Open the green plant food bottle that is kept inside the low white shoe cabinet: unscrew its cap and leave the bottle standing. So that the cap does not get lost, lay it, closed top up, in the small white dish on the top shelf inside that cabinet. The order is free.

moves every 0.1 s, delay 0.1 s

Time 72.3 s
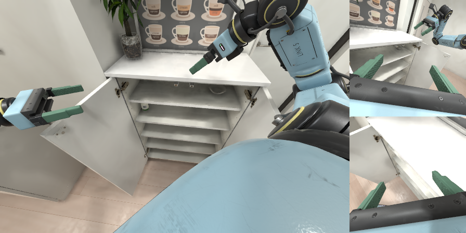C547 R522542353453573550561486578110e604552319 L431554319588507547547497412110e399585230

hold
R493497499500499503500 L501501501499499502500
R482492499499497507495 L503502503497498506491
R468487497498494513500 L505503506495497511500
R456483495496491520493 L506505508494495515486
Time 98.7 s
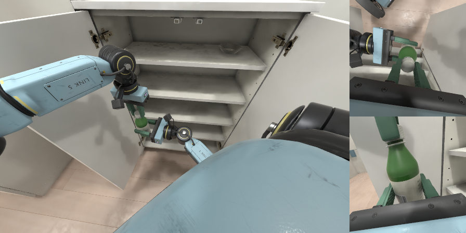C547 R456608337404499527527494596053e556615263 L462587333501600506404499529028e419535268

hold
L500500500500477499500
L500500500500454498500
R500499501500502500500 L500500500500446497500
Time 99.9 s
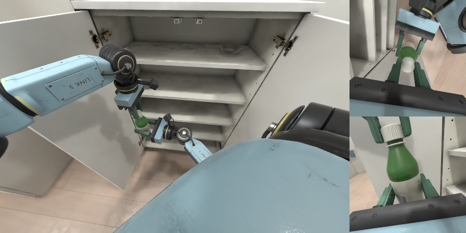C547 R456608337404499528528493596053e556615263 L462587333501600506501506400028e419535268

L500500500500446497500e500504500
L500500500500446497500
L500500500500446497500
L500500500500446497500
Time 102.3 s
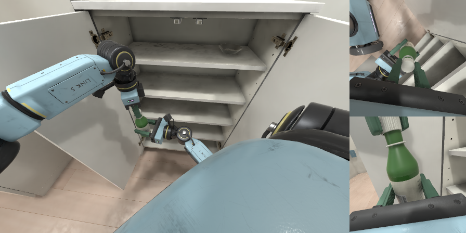C547 R456608337404499527527494596053e556615263 L462584333501600507468494595028e420539268

R500499499500501500500 L500487499
R500500498500503500500 L497490501500503500500
R500501498499506500500 L495494504499506500500
R501501498499511500500 L491494506499509500500
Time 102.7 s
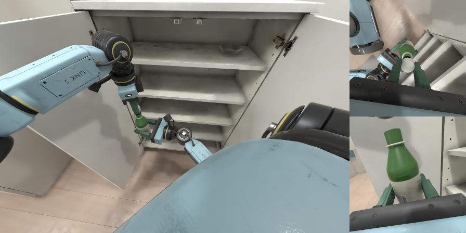C547 R456609336405499530530494595053e556615260 L461579333501600506471494596028e420536268

R504499500498514500500 L489492507499511501500
R511491512498515501500 L487491508500513501500
R518485526498514501500 L488491508500513501500
R521481534499512501500 L490493507499511501500
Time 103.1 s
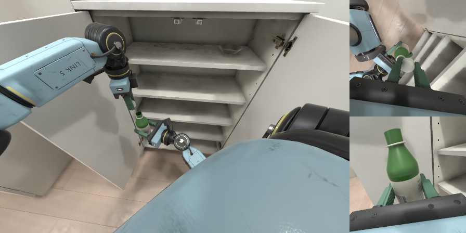C547 R460606340413499549549497587053e550614251 L456576336501600505489495599028e421533269

R522479537499510500500 L492494505499508501500
R523478539499508500500 L493495504500507501500
R522479538499507500500 L494496504500506500500
R522479538499507501500 L495496504500505500500
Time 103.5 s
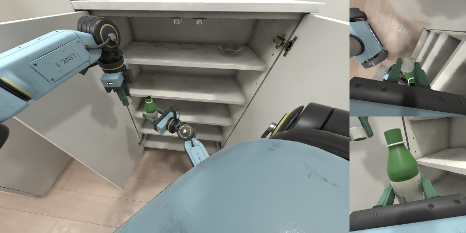C547 R470597356420500560560498580053e543615257 L453573338500600504501496600028e423531269

R522478538500507501500 L495496504500506500500
R521479537500506500500 L494496503500506501500
R518481537499506500500 L495497503499507501500
R498489539 L497498502499517501500
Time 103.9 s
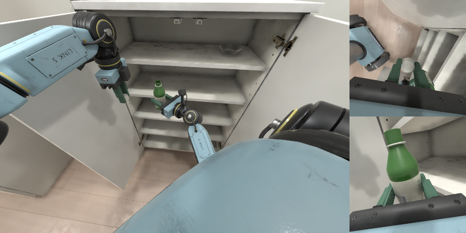C547 R479588372426500567567500574053e539615269 L451572340500600504510496599028e424530270

R477496541e477495539 L499499501500527501500
R467500542500499500500e475491541 L499500500500532501500
R465500541e477487542 L500500500500533501500
R465500541501499500500e480484542 L500500500500532501500
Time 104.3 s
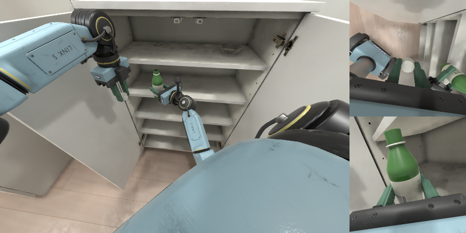C547 R470586390427500568568501573053e530611287 L450571340500600503549497587028e425529270

R465501541501499500500e481481542 L500500500500533501500
R467501538500499499500e483478539 L500500500500533501500
R468500536500499499500e483475538 L500500500500533501500
R470500532e484475534 L500500500500532500500
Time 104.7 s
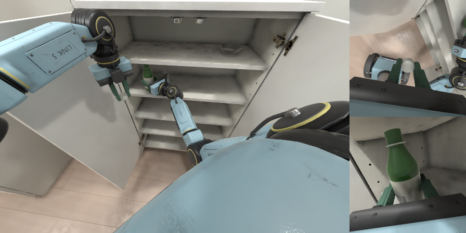C547 R456586408426500567567500574053e523602305 L450571340500600503585498553028e425529270

R470501529500499500500e484473531 L500500500500533500500
R472501525 L500499500500533501500
R475501521 L500500500500533502500
R484505513 L500500500500533501500
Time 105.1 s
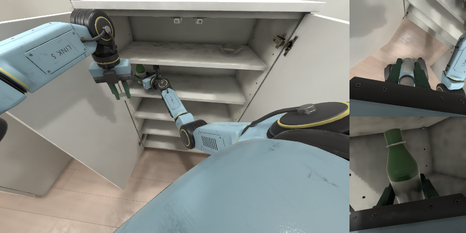C547 R444586421425499566566500575053e516590317 L450571340500600503600499506028e425528270

R493509506500501499516 L500500500500530501500
R498507502 L500500499500518500500
L500500499500507500500
hold
